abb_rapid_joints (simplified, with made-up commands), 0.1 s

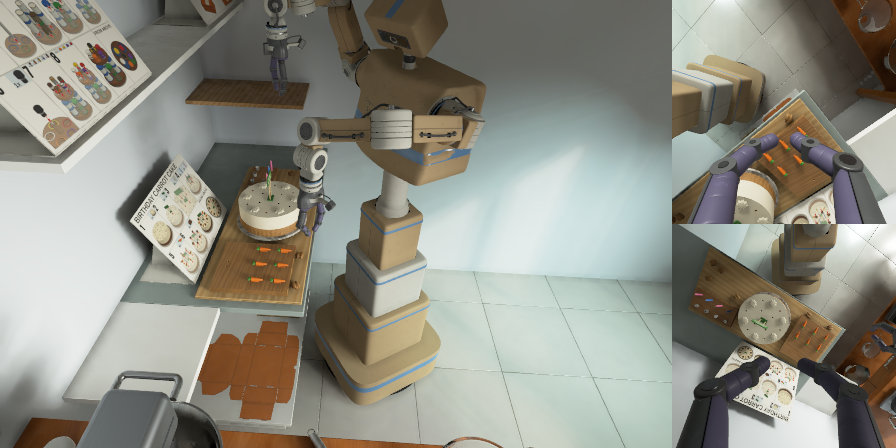R joints 158 -5 -142 74 -60 78 71, 385 -138 1418, 2 0 -100, 5 100 0, 29, tips 0 -23 146, 0 22 147. L joints 108 15 -115 85 -71 19 0, 435 186 1121, 0 0 -100, 94 35 0, 12, tips 0 15 146, 0 -14 147. Torso joints 685. Base. Camera 835 1043 1893, -38 -68 -62, -88 47 3
T_ROB_R: MoveAbsJ [157.6,-5.3,-141.9,73.9,-59.7,78.2,71.1], v10, fine, tool0;
T_ROB_R: g_MoveTo 29.0;
T_ROB_R: Set_thumb [0.0,-23.2,146.2];
T_ROB_R: Set_index [0.0,22.4,146.7];
T_ROB_L: MoveAbsJ [108.1,15.5,-115.1,85.3,-71.4,18.7,-0.2], v10, fine, tool0;
T_ROB_L: g_MoveTo 11.7;
T_ROB_L: Set_thumb [0.0,14.6,146.3];
T_ROB_L: Set_index [0.0,-13.7,146.8];
Set_torso [684.7];
Set_base [0.0,0.0,0.0];

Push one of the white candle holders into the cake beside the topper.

T_ROB_R: MoveAbsJ [154.6,7.5,-132.2,88.4,-65.1,61.4,80.0], v600, fine, tool0;
T_ROB_R: g_MoveTo 29.3;
T_ROB_R: Set_index [0.0,22.7,146.8];
T_ROB_L: MoveAbsJ [108.1,15.4,-115.1,85.2,-71.4,18.7,-0.2], v10, fine, tool0;
T_ROB_L: g_MoveTo 11.5;
T_ROB_L: Set_index [0.0,-13.6,146.9];
